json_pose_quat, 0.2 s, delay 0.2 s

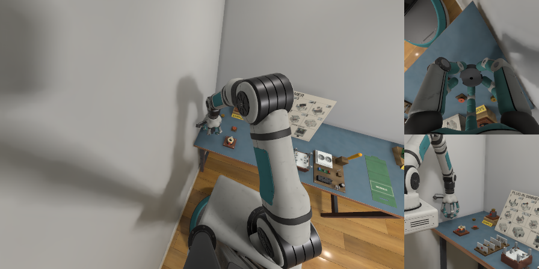R 474 376 932, 0 0 -100, 100 5 0, 42, tips 0 -29 147, 27 -9 147, 16 24 147, -18 23 147, -37 -12 146. Base. Camera 2 218 1738, 44 21 -87, 43 -90 0
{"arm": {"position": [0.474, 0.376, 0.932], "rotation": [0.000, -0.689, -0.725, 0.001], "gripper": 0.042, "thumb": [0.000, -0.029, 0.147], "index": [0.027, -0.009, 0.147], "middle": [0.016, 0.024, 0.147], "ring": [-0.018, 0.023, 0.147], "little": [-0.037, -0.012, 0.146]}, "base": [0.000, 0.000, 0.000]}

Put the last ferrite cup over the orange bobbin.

{"arm": {"position": [0.474, 0.360, 0.939], "rotation": [0.001, -0.727, -0.687, 0.002], "gripper": 0.027, "thumb": [0.000, -0.022, 0.144], "index": [0.021, -0.005, 0.144], "middle": [0.011, 0.018, 0.144], "ring": [-0.007, 0.015, 0.142], "little": [-0.036, -0.011, 0.147]}}
